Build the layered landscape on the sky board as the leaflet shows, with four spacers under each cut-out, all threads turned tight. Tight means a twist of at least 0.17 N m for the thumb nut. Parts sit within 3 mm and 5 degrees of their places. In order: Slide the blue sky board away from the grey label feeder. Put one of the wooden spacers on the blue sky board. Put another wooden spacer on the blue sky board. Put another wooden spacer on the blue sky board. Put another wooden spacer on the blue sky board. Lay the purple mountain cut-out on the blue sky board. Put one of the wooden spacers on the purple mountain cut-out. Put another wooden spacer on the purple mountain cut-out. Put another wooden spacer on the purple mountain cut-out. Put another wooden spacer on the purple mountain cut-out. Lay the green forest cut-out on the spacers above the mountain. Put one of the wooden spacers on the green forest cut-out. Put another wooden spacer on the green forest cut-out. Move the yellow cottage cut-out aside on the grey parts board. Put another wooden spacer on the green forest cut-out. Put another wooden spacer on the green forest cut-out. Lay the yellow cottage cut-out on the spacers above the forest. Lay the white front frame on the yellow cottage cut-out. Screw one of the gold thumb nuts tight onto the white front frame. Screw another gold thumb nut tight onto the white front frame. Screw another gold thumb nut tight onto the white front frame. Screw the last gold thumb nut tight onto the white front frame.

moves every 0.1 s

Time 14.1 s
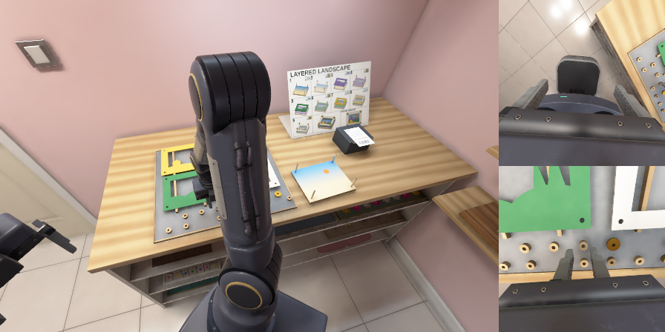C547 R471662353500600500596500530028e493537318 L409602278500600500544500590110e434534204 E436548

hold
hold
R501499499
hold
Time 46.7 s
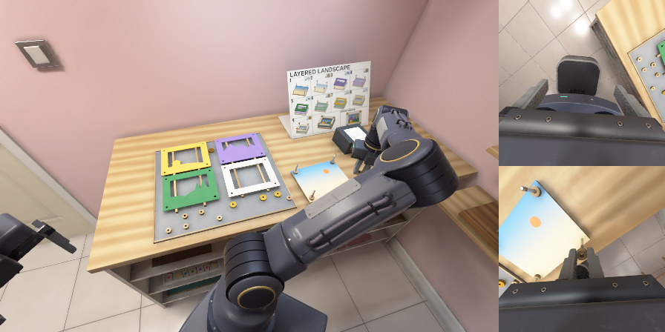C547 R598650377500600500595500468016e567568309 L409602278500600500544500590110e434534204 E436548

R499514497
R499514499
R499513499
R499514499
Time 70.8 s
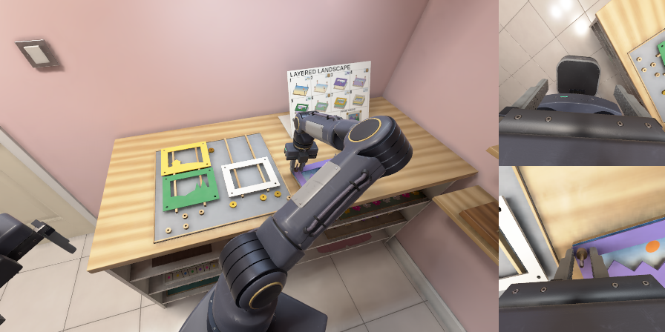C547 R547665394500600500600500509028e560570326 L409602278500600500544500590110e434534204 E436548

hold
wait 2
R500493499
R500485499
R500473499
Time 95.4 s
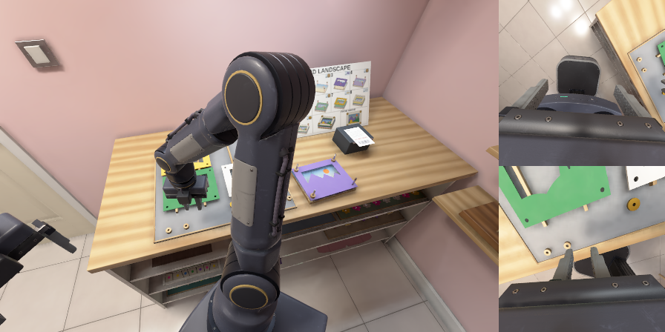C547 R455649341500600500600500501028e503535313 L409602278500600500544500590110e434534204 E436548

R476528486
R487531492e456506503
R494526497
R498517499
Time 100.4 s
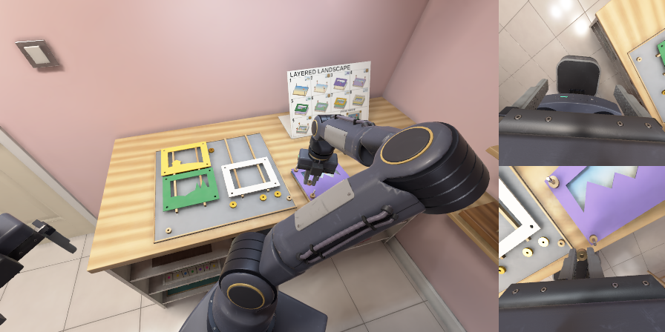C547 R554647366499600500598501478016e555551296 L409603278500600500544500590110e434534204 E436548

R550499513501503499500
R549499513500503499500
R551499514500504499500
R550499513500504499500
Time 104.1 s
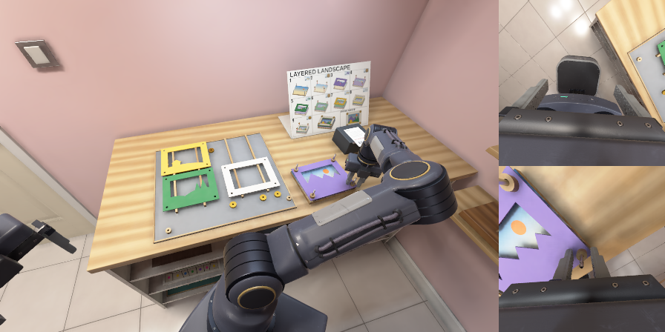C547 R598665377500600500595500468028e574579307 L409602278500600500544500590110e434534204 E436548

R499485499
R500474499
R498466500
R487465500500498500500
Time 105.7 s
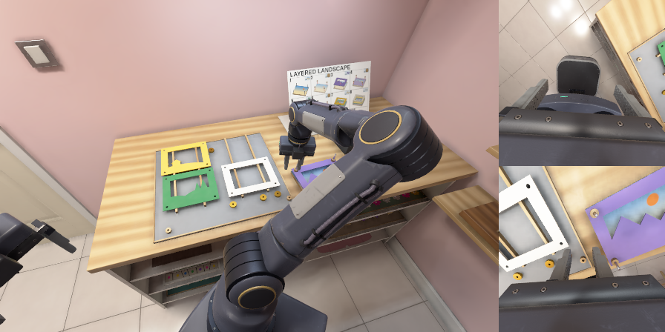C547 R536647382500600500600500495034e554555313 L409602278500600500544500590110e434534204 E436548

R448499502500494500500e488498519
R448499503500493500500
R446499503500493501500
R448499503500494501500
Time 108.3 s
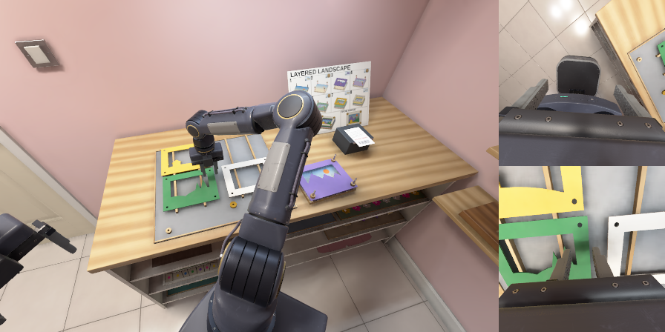C547 R463661387500600500597500526034e527572354 L409603278500600500544500590110e434534204 E436548

R501503500
R500508500
R500512500500499500500
R500514500
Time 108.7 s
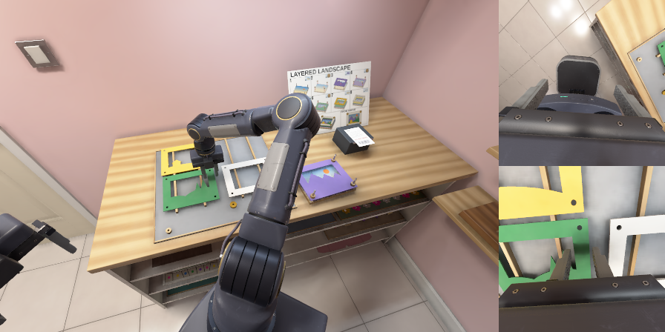C547 R463665387500600500596500527034e527574355 L409603278500600500544500590110e434534204 E436548

R500513499
R500509499
R501504499
hold
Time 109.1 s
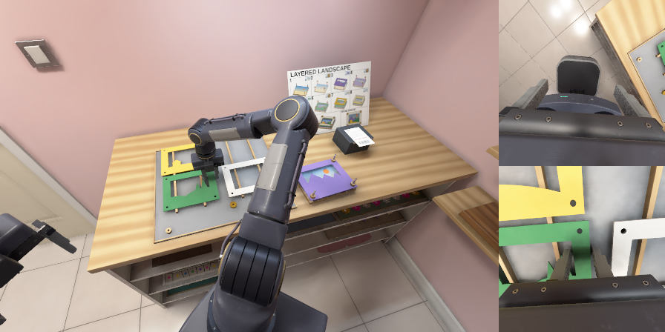C547 R463669388500600500596500527034e527577357 L409603278500600500544500590110e434534204 E436548

hold
R500499498500500501466
hold
R501499499500500500500
hold
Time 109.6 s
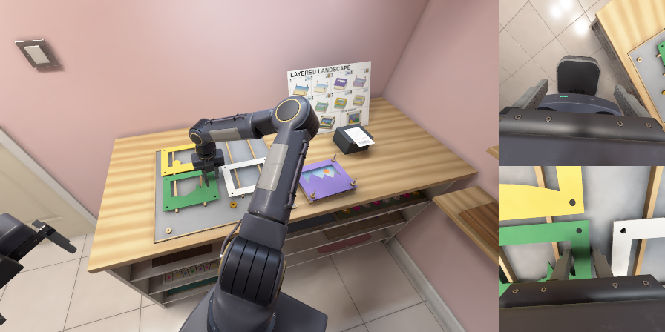C547 R463669387499600500596501527034e527577357 L409603278500600500544500590110e434534204 E436548

hold
hold
hold
hold
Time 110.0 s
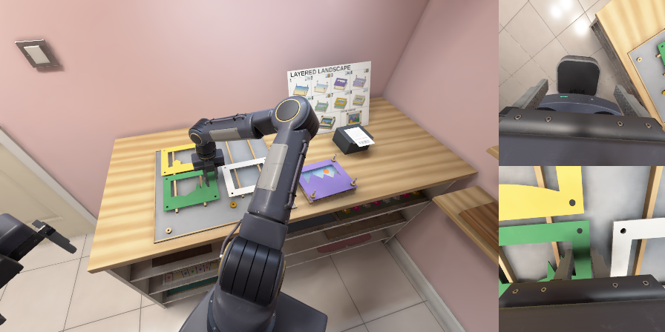C547 R463669387500600500596500527027e527577357 L409603278500600500544500590110e434534204 E436548

hold
hold
R500492499
R500484499
R500472499
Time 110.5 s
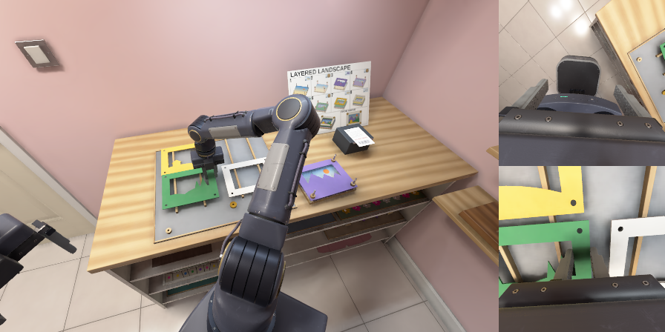C547 R463664387499600500596501527027e527575356 L409603278500600500544500590110e434534204 E436548

R503463499
R517462498
R532469498
R544480498
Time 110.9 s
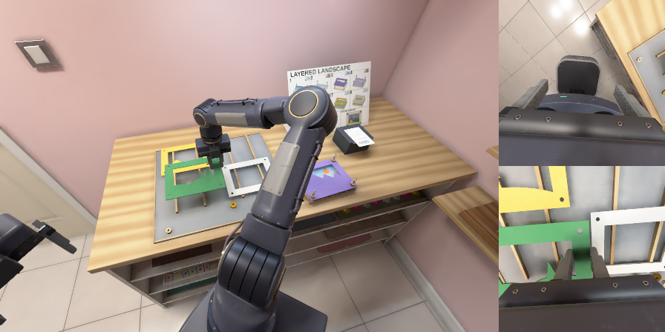C547 R472650387499600500596501527027e532566347 L409603278500600500544500590110e434534204 E436548

R550491499500499500500
R553498499
R552499499
R552499498
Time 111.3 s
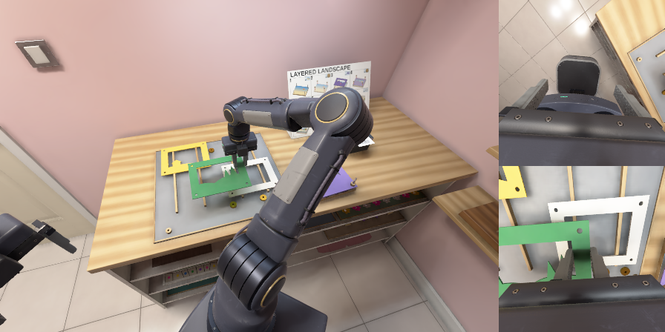C547 R495649387499600500596501528027e543561335 L409603278500600500544500590110e434534204 E436548

R552499498500499500500
R552500499
R552500499
R551499499500499499500
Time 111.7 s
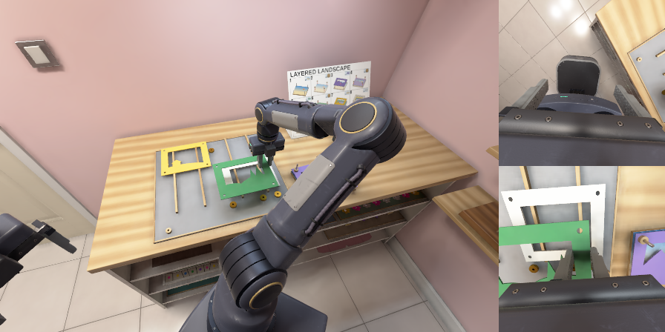C547 R517649387499600500596501529027e551560325 L409603278500600500544500590110e434534204 E436548

R552499498
R552499498
R553499499500500500500
R552499499500499500500
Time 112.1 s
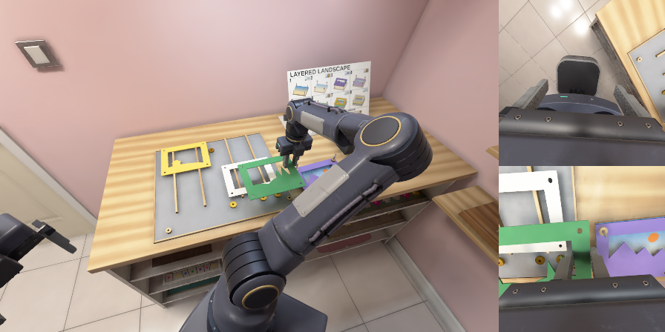C547 R540649387499600500595501530027e559562317 L409603278500600500544500590110e434534204 E436548

R551499499
R552499499
R552500498
R547500498500499500500
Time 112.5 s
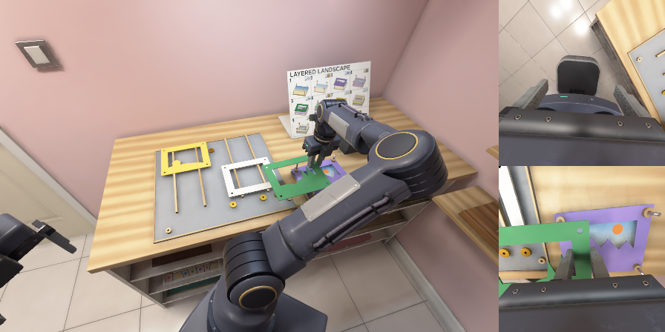C547 R562649386499600500595501531027e565566312 L409603278500600500544500590110e434534204 E436548

R541499499
R530499499
R518499499500500499500
R509499499
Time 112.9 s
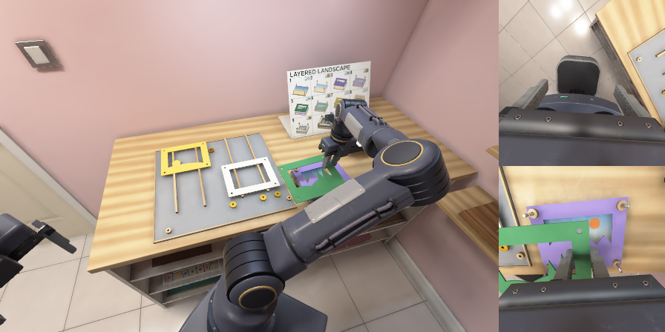C547 R574649386499600500595501532027e568570311 L409603278500600500544500590110e434534204 E436548

hold
hold
hold
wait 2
R498499499
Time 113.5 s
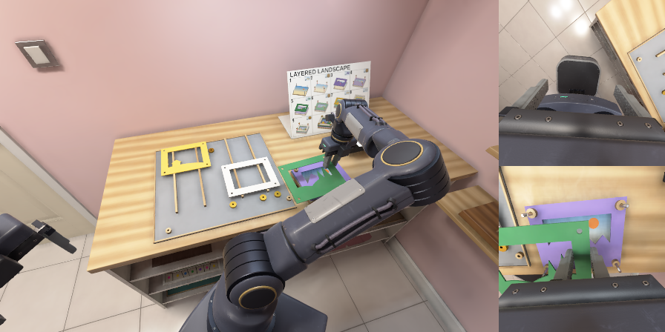C547 R574649386500600500595500532027e568570311 L409603278500600500544500590110e434534204 E436548

hold
R499499500
hold
hold
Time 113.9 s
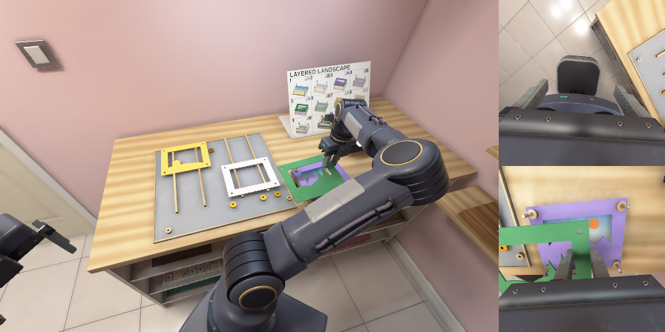C547 R574649387500600500595500532027e568570311 L409603278500600500544500590110e434534204 E436548

R504500501
R509500505
R515501510
R521502514
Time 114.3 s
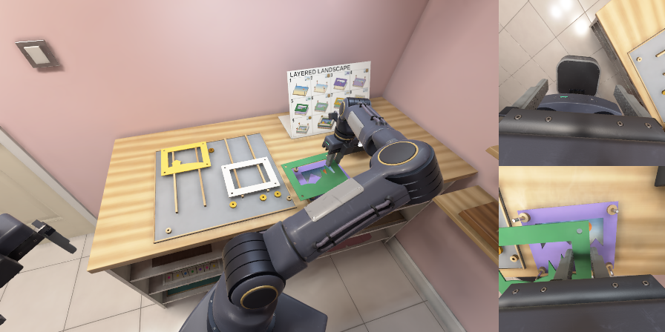C547 R579650390499600500595501532027e569573313 L409603278500600500544500590110e434534204 E436548

R524502516
R524502516
R522504515
R517505512
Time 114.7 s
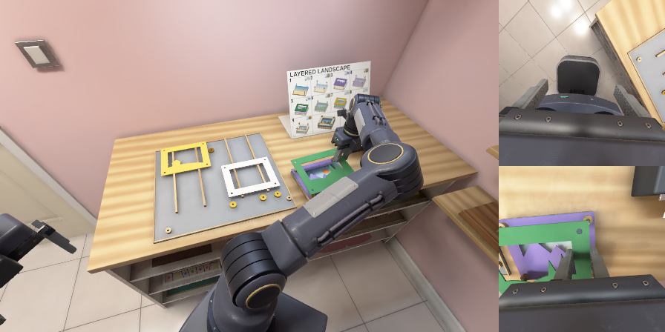C547 R589652397499600500595501532027e570581321 L409603278500600500544500590110e434534204 E436548

R511507507
R505508502
hold
R500500499500499500500
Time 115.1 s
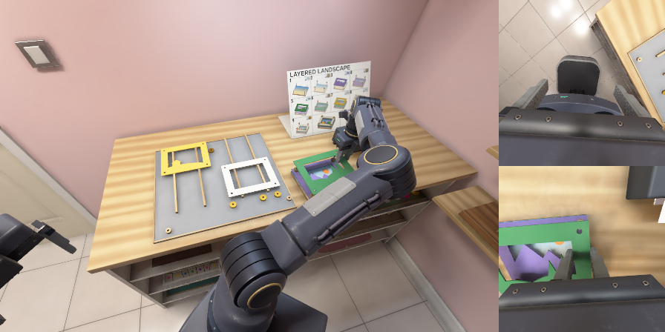C547 R591654398500600500595501532027e570585324 L409603278500600500544500590110e434534204 E436548

hold
hold
hold
R500502499
R500505499501500499500
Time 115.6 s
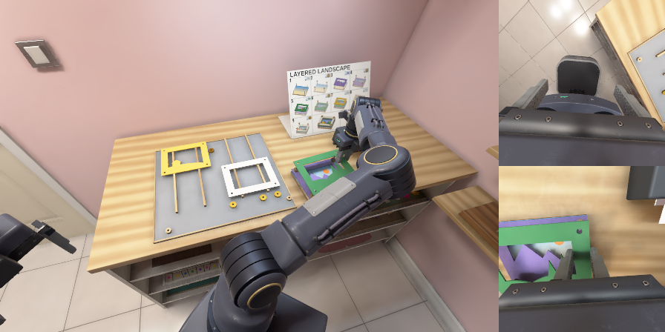C547 R591655398500600500595500532027e570585324 L409603278500600500544500590110e434534204 E436548

R499507499
R500508499
R500512499
R500515499
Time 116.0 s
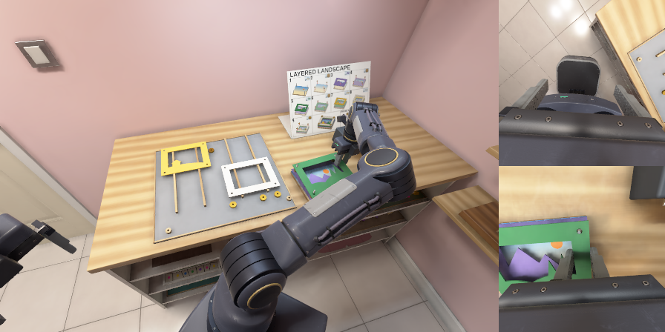C547 R591660398500600500595500532027e571587323 L409603278500600500544500590110e434534204 E436548

R499513499
R500509499500500500510
R500505499501500499507
hold
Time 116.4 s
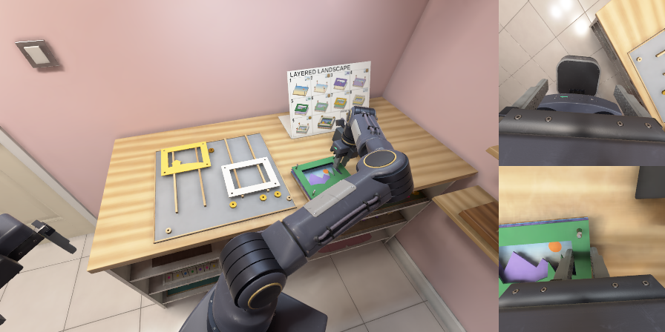C547 R591663398500600499595500532027e571589324 L409603278500600500544500590110e434534204 E436548

hold
hold
hold
R500499500
hold
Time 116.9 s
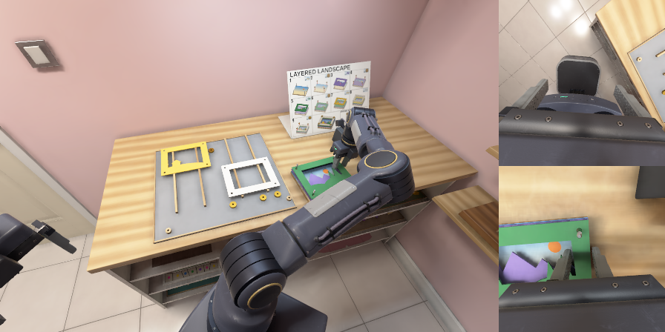C547 R591664398500600500595500532034e572589324 L409603278500600500544500590110e434534204 E436548

hold
hold
R500492499
R500484499
R500473499
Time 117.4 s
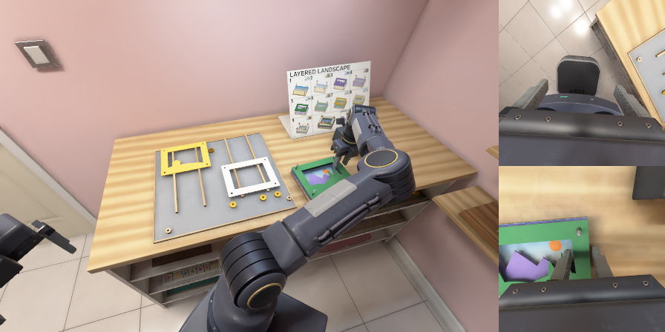C547 R591661398500600501595499532034e571587323 L409603278500600500544500590110e434534204 E436548

R497466498500500500493
R484467493
R470474486
R459486482
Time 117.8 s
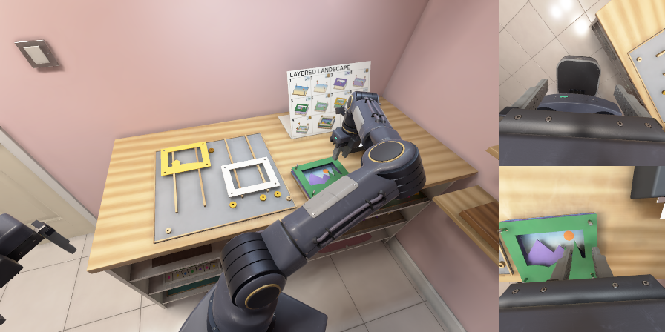C547 R584648396501600501595499532034e569577319 L409603278500600500544500590110e434534204 E436548

R454495480500499501500
R451499479
R450500478e492480485
R450500478e491482488
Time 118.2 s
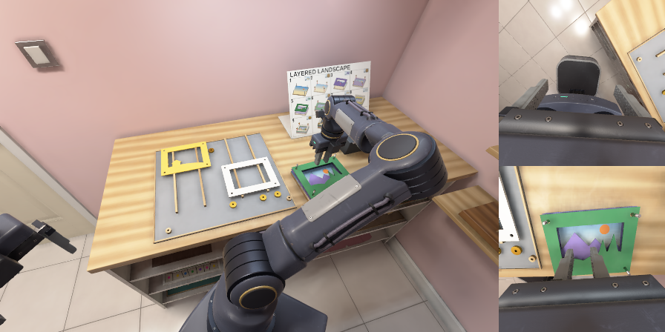C547 R564647387501600501595499533027e565566311 L409603278500600500544500590110e434534204 E436548

R451499478
R450499478
R451499478
R450499479499499501500
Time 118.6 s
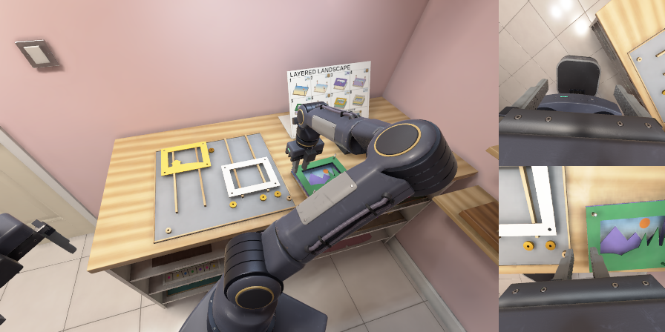C547 R542647378501600501594499533027e559557307 L409602278500600500544500590110e434534204 E436548

R451499479
R452499479
R452499478e483487501
R452499479e483488503
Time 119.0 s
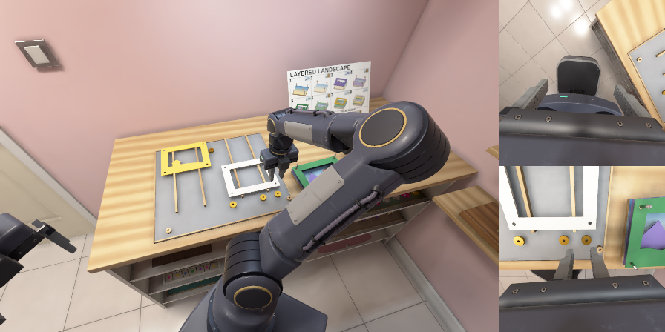C547 R521647369500600500594500533027e551550307 L409602278500600500544500590110e434534204 E436548

R451499479500499500500e482488505
R451499479
R452499478
R450499478
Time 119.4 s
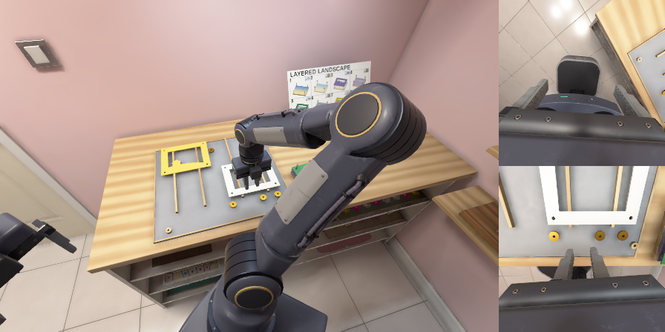C547 R499647360501600500594499534027e541545310 L409602278500600500544500590110e434534204 E436548

R451499478
R452499479
R450499478500499501500
R451499479
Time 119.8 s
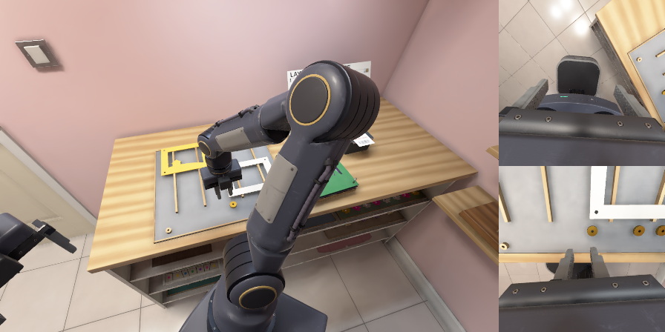C547 R477647351501600500594499535027e524538313 L409602278500600500544500590110e434534204 E436548

R452499479
R452498479
R451498479e448492485
R451499479e450496484
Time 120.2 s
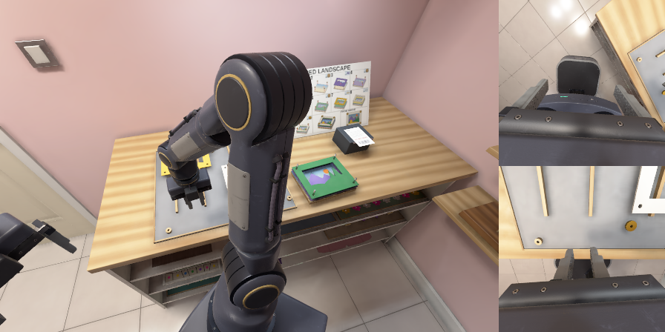C547 R459647343501600500594499535027e501533308 L409602278500600500544500590110e434534204 E436548

R452502480500499501500e453500485
R456510481
R463519484
R475527489
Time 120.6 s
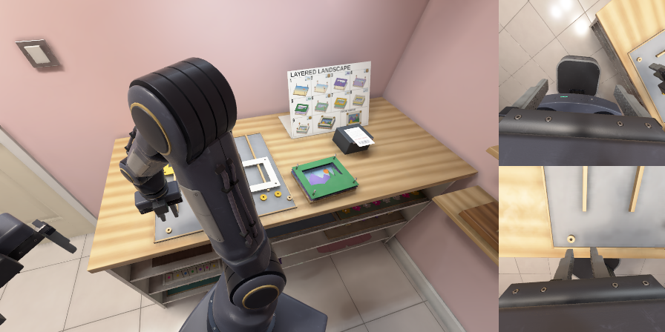C547 R437652334501600500593499535027e479535303 L409602278500600500544500590110e435534204 E436548

R486531494
R494525498
R498516500
R500508500
